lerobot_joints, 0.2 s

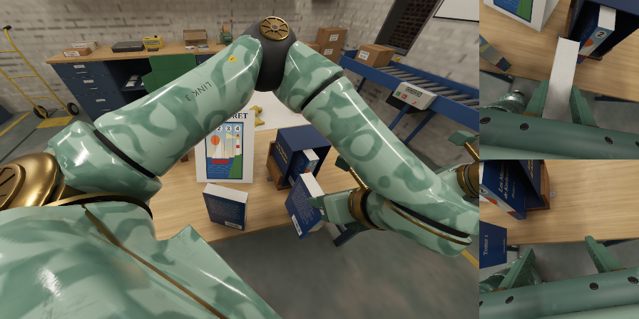R joints 88 36 -87 85 -104 65 -34, 582 -100 221, 27 50 -82, 88 -47 1, 80. L joints 113 -2 -112 106 -132 119 116, 398 39 223, 35 46 -81, 81 -59 1, 34. Torso joints 404. Base. Head 41 46. Camera 107 53 582, 53 46 -72, 65 -76 0
{"right_j1.pos": 88.3, "right_j2.pos": 36.1, "right_j3.pos": -86.7, "right_j4.pos": 85.3, "right_j5.pos": -103.9, "right_j6.pos": 65.5, "right_j7.pos": -33.8, "right_grip.pos": 73, "left_j1.pos": 112.5, "left_j2.pos": -1.7, "left_j3.pos": -111.7, "left_j4.pos": 105.5, "left_j5.pos": -132.4, "left_j6.pos": 119.5, "left_j7.pos": 116.4, "left_grip.pos": 31, "t1.pos": 403.8, "forward.pos": 0.0, "left.pos": 0.0, "turn_left.pos": 0.0, "pan.pos": 40.6, "tilt.pos": 45.6}

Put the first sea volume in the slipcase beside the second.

{"right_j1.pos": 88.3, "right_j2.pos": 36.1, "right_j3.pos": -86.7, "right_j4.pos": 85.3, "right_j5.pos": -103.9, "right_j6.pos": 65.5, "right_j7.pos": -33.8, "right_grip.pos": 73, "left_j1.pos": 111.7, "left_j2.pos": 3.3, "left_j3.pos": -112.0, "left_j4.pos": 109.5, "left_j5.pos": -133.1, "left_j6.pos": 117.7, "left_j7.pos": 117.1, "left_grip.pos": 0, "t1.pos": 403.9, "forward.pos": 0.0, "left.pos": 0.2, "turn_left.pos": 0.0, "pan.pos": 40.5, "tilt.pos": 45.6}
